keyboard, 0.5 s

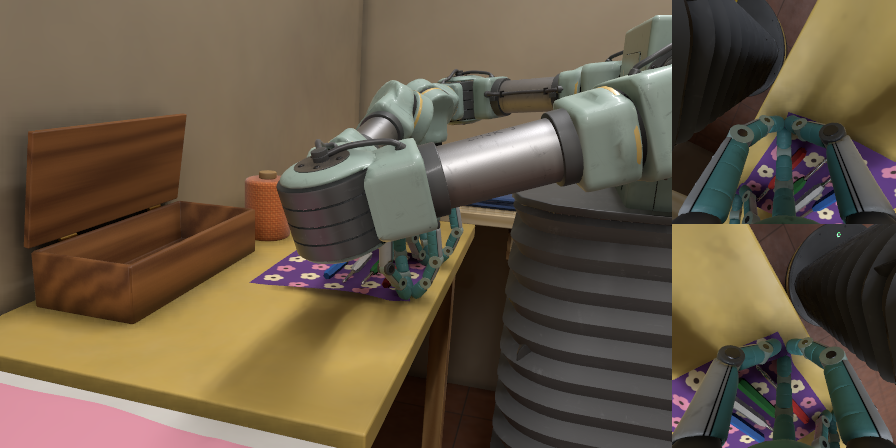R 167 300 986, 12 99 -4, 18 -6 -98, 10, tips 0 -13 146, 10 6 147, -13 8 146. L 112 300 827, 12 99 -4, -75 7 -66, 2, tips 0 10 146, 7 -4 147, -8 -5 147. Base. Camera 316, 1 25 97, 100 -3 0

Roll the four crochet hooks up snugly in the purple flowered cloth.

R> a1 x10 thumb 0 7 1 index -6 -4 0 middle 5 -3 0 L> x2 thumb 0 -5 -1 index -6 3 -2 middle 4 1 -2
